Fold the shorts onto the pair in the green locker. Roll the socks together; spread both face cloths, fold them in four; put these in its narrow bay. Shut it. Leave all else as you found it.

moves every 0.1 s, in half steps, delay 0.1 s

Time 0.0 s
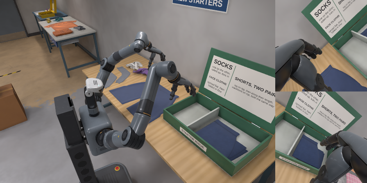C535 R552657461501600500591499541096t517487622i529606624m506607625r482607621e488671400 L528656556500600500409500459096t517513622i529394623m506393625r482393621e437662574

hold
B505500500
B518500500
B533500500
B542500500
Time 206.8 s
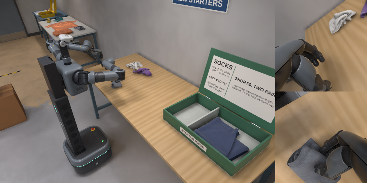C535 R429762678550576460441564548016t517531624i525563625m506563625r486563621e453703606 L379727755500600499426500433047t516485624i526422625m506422624r485422621e272667719

R498498501517500523500t500493500i500504500m500504500r500504500
R498498501517500523500t500498500i500502500m500502500r500502500
R498498501518500521500t500498500i500503500m500504500r500504500
R498498501518502521500m500502500
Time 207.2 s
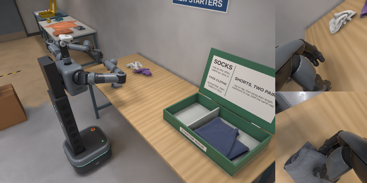C535 R428762679537588470431547555025t517525624i525566625m506567625r486566621e455706597 L379727754500600499426500433047t516485624i526422625m506422624r485422621e272667719

R498498501518502521500t500498500i500504500m500503500r500504500
R498500501517500523500t500499500i500502500r500502500
R498500501517500523500t500498500i500503500m500503500r500502500
R500498500518500521500i500501500m500502500
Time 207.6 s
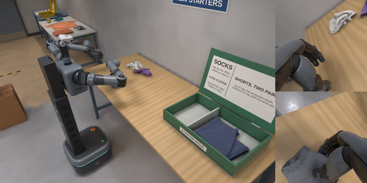C535 R427762680522596482425528560030t517524624i526570625m506570625r485570621e455710589 L379727754500600499426500433047t516485624i526422625m506422624r485422621e272667719

R500498500518500521500t500498500i500502500m500502500r500502500e500510463
R502498499518500521500
R500498500517500523500t501497500i500502500m500502500r500502500
R498500501517500523500
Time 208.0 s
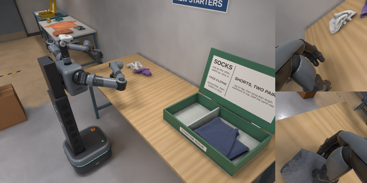C535 R426761680506600495422508562034t517521624i526572625m506572625r485572621e455712582 L379727754500600499426500433047t516485624i526422625m506422624r485422621e272667719

R500502500518502521500
R498502501517502520500t500499499
R498502501510500512500t500500499
R500498500504500505500t500499500i500501500m500501500r500501500
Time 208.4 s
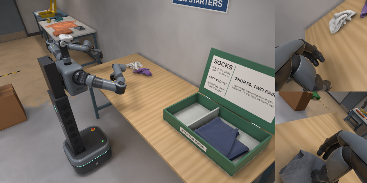C535 R426761681493600506423490563037t517519623i526573625m506573625r485573621e454716577 L379727754500600500426500433047t516485624i526422625m506422624r485422621e272667719

R500480500502500506500t500499500
R503460497505500509500t500497500i500503500m500503500r500504500
R508454491508506509500t500497500i500504500m500503500
R514458486508512509500t500498500i500503500
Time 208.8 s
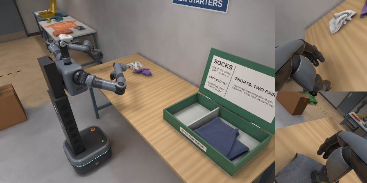C535 R426755680488599510424484563042t517517623i526575625m506576625r485576621e454715574 L379727755500600499426500433047t516485624i526422625m506422624r485422621e272667719

R522470476505516506500t500497501i500504500m500504500r500504500
R529478470504520505500t500498501i500502500m500502500r500502500
R534486466504518505500t500496500i500504500m500505500r500505500e493480443
R534492463504516505500t500499500i500502500m500502500r500502500
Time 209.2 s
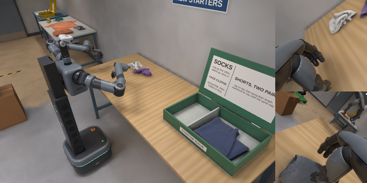C535 R432749675486598516434479572049t517514624i526579625m506579625r485579621e453712563 L379727754500600499426500433047t516485624i526422625m506422624r485422621e272667719

R534496463503514503500t500496500i500504500m500504500r500504500
R533498464501512502500t500497500
R520498478501508502500
Ri500501500
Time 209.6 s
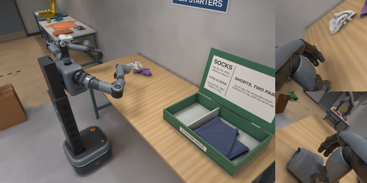C535 R438749668485597519441476577056t517510624i527583625m506583625r484583621e450709554 L379727754500600499426500433047t516485624i526422625m506422624r485422621e272667719

hold
hold
hold
R503486497499506498500 L503494497
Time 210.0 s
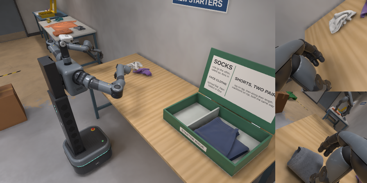C535 R438749668485597519441476577056t517510624i527583625m506583625r484583621e450709554 L379727755500600499426500433047t516485624i526422625m506422624r485422621e272667719

R503472495496516498500m500499500r500499500 L507486496500498500500
R506458492495524497500t500501500i500499500 L512480495
R507450489495530497500 L515476493500498500500
R508448488495532497500t500504500i500498500m500499500 L516474491500496500500
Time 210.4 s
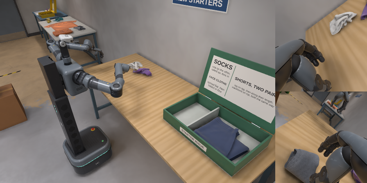C535 R439741666490598518454480586055t517511624i527582625m506582625r484582621e450702550 L381724753500600499427500432047t516485624i526422625m506422624r485422621e273667720

R508450488493532498500t500501500r500499500 L516476494
R509452489492534496500t500503500i500498500m500498500 L515478496501498502500
R512454490492534496500t500508499i500495499m500496499r500498500 L512480495501498502500t500499500
R512458490493532498500t500501500i500499500m500499500 L512480495500496500500
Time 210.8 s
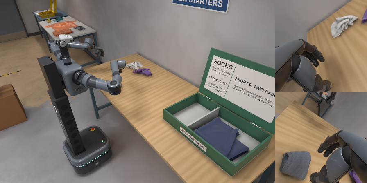C535 R442730664497599514477486596048t517515624i527579625m506580625r484581621e448693545 L384719752500600500428500430047t516485624i526422625m506422624r485422621e276668723

R514460488493532501500t500506500i500496500m500497500r500498500 L512482495r500501500
R518460490493532501500t500497500i500501500m500499500e494466492 L512482495500498500500i500501500m500501500
R520462493493534501500t500499500i500499500r500498500 L512482495500498500500i500500501m500500501
R520464493493534501500i500501500 L510484497t501496500i500502500m500501500
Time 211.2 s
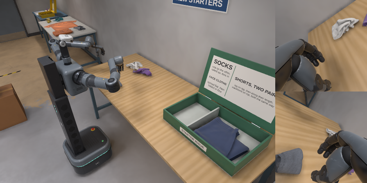C535 R445722662499600509501491600046t517516624i526578625m506578625r485579621e446686543 L387715751500600500430500429046t516484624i526422625m506422625r485422621e278668724

R522466492493532501500t500501500r500498500 L510486497500498500500t500499500m500501500r500501500
R525466492493532501500t500501500i500499500m500499500 L509484495500496500500
R527468495493534501500i500499500m500499500r500498500 L509484495t500500499r500501500
R529470497493532501500t500504500i500497500 L509486498502498499500t500500499m500501500
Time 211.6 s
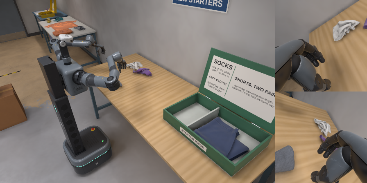C535 R451715660500600504526496597045t517516624i526578625m506578625r485578621e447684545 L389712750500600500431500427043t517483624i526424625m506423625r485423621e280668726

R529474497493530501500t500501500i500498500m500498500 L507490499500498500500t501500500
R523480496494524500500t500504500i500498500 L506492498500498500500t500500501
R516486497497516500500t500499500i500501500m500499500 L503494497
R512492498497510500500i500501500 L502496499
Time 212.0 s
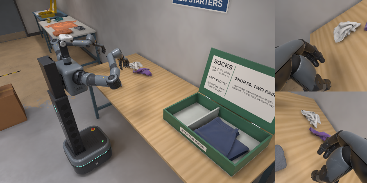C535 R456710659500600501543499590040t517519624i526576625m506576624r485577621e448683547 L390710750500600500432500426043t517483624i526424625m506424625r485423621e281668727

R506496498499506498500
R502498499500504500500
hold
Ri500499500
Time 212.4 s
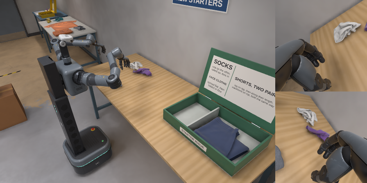C535 R457710659500600500546500589042t517517624i526576625m506576624r485577621e449683548 L390710750500600500432500426043t517482624i526424625m506424625r485423621e282668727

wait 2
B500500496
B500500488
R500500500 B500500478
R502500499 L503500497 B500500468
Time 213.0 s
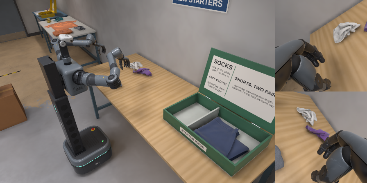C535 R457710657500600500547500588042t517517624i526576625m506576624r485577621e447683545 L393710749500600500431500428043t517482624i526424625m506424625r485423621e285668728

B500500460
B500500453
R500500497 L502498499 B500500446
B500500440
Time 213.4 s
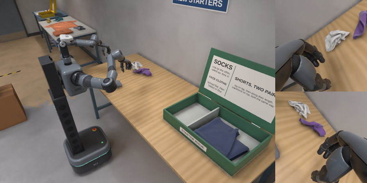C535 R462710641500600500558500582042t517517624i526576625m506576624r485577621e437683530 L410710741500600500422500437043t517482624i526424625m506424625r485423621e301668734

B500500434
B500500429
R500500497 B500500424
B500500420
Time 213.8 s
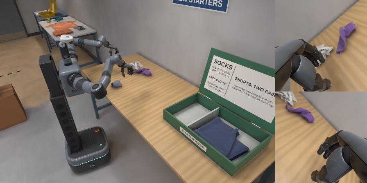C535 R465710615500600500573500569042t517517624i526576625m506576624r485577621e417683510 L434710723500600500411500453043t517482624i526424625m506424625r485423621e328668738

L500500497 B500500418
B500500416
B500500415
B500500416
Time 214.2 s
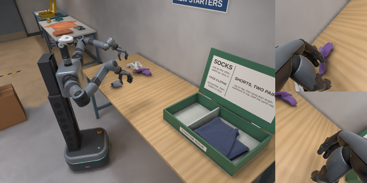C535 R462710583500600500587500549042t517517624i526576625m506576624r485577621e390682493 L458710695500600500403500476043t517482624i526424625m506424625r485423621e359668736

B500500417
B500500419
B500500422
B500500427
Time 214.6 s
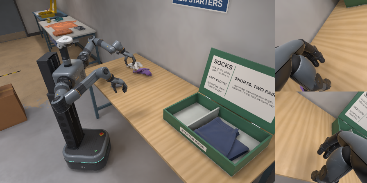C535 R451710552500600500596500526042t517517624i526576625m506576624r485577621e360682483 L474710663500600500400500500043t517482624i526424625m506424625r485423621e388668726

B500500432
B500500438
L500500503 B500500444
R501500502 B500500452
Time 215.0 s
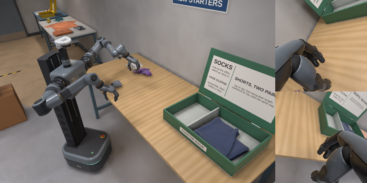C535 R438710530500600500600500507042t517517624i526576625m506576624r485577621e335682480 L482710634500600500402500520043t517482624i526424625m506424625r485423621e408668714

B500500460
L500500503 B500500468
B500500476
R500500503 B500500485
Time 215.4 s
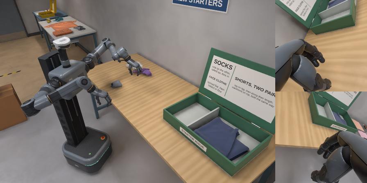C535 R428710519500600500600500495042t517517624i526576625m506576624r485577621e322683481 L483710617500600500405500531043t517482624i526424625m506424625r485423621e418668706

R501500504 L500498503 B500500493
B505500499
L500500503 B517500501
B531500501
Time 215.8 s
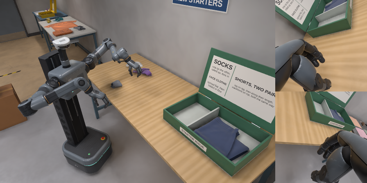C535 R427709518501600500600499493042t517517624i526576625m506576624r485577621e324683480 L484709614500600500406500533043t517482624i526424625m506424625r485423621e422668704

B543500500
B552500500
B559500500
B563500500
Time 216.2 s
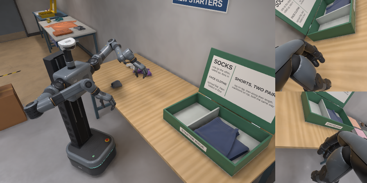C535 R444710508500600500600500493042t517517624i526576625m506576624r485577621e342683470 L502710605500600500406500533043t517482624i526424625m506424625r485423621e440668694

B564500499
R502500499 B562500499
B557500499
B549500500
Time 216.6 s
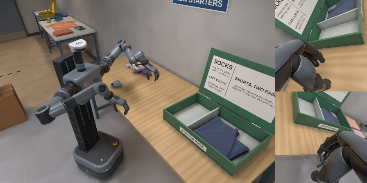C535 R468710495500600500600500493042t517517624i526576625m506576624r485577621e365683457 L526710592500600500406500533043t517482624i526424625m506424625r485423621e463668681

B539500500
B527500500
B513500500
B503500503
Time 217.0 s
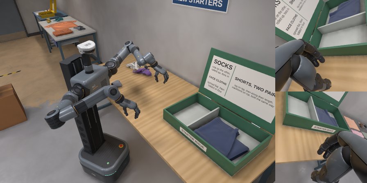C535 R481710487500600500600500493042t517517624i526576625m506576624r485577621e376683451 L539710584500600500406500533043t517482624i526424625m506424625r485423621e474668675

B499500510
B499500520
L501500502500498500500 B500500530
R506502500 L504502502 B500500540
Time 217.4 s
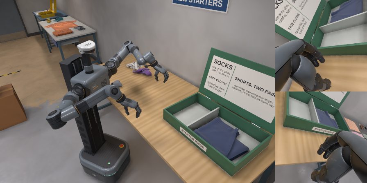C535 R484709491501600500600499497042t517517624i526576625m506576624r485577621e382683451 L538709590500600500404500530043t517482624i526424625m506424625r485423621e469668679

B500500548
R500498503 B500500555
R498498504 L498498504 B500500561
L500500503 B500500568
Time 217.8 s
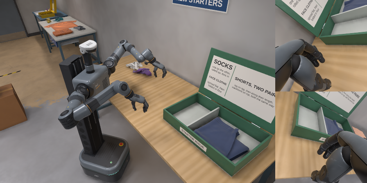C535 R497710506500600500599500512042t517517624i526576625m506576624r485577621e403683451 L535709612500600500401500515043t517482624i526424625m506424625r485423621e453668691

B500500573
B500500577
L498500501 B500500581
R498498501 B500500583
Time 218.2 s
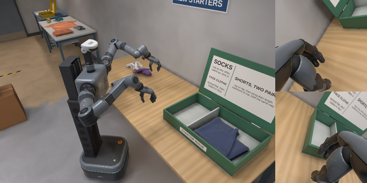C535 R511710531500600500594500533042t517517624i526576625m506576624r485577621e432683458 L525710643500600500400500493043t517482624i526424625m506424625r485423621e427668702

B500500584
B500500583
R500500500 B500500582
B500500579
